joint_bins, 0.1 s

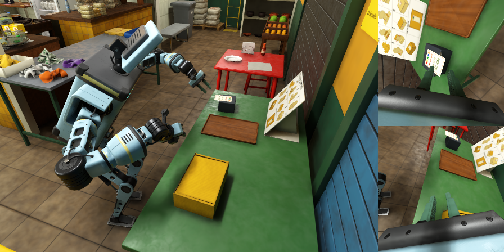R joints 91 80 -48 124 112 -54 -66, 474 -255 174, 35 69 -63, 87 1 50, 24. L joints 123 70 -88 120 56 -57 -36, 594 313 139, 73 -12 -67, -67 6 -74, 34. Torso joints 316. Base. Camera 569 -1089 810, -6 82 -57, 100 7 1

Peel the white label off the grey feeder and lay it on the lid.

128 128 128 128 128 128 128 56 125 132 129 124 122 138 126 79 128 128 128 128
